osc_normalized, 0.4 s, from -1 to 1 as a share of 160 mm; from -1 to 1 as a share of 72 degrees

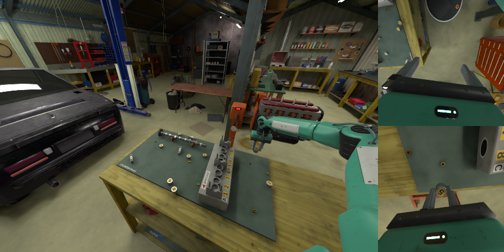R 626 -625 112, 1 0 -100, 60 80 0, 29. L 377 296 574, -1 0 -100, -57 82 1, 110. Base. Head -16 32. Camera 141 -26 676, 82 -23 -53, -27 -96 0

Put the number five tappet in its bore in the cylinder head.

[-0.039, 0.462, 0.363, 0.000, 0.000, 0.000, 1.00, 0.001, 0.002, -0.001, 0.000, 0.000, 0.000, -1.00, 0.000, 0.000, 0.000, 0.000, 0.000]
